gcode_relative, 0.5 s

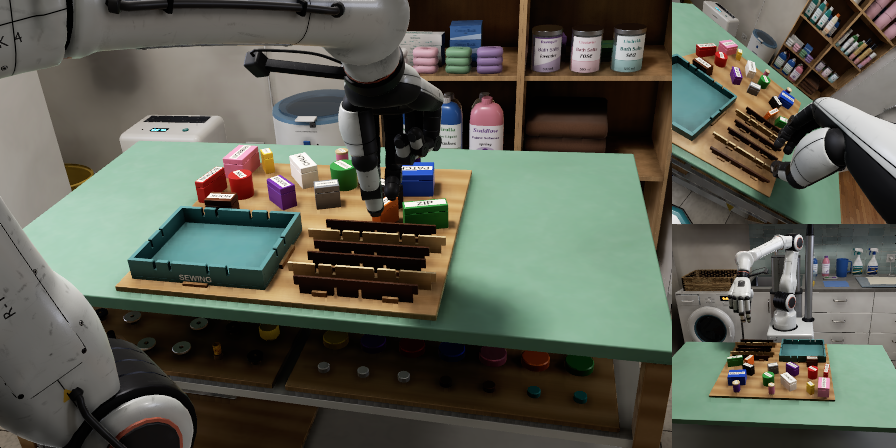R 452 -164 168, 1 0 -100, 100 0 1, 22, tips 21 44 177, 34 88 178, 9 88 178, -14 57 94, -30 55 85. Base. Camera -331 -343 559, 84 26 -47, 25 -97 -8

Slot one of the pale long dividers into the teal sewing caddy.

G91 G1 X6.7 Y16.9 Z-21.0 A0.0 B-1.4 C0.0 S22.4
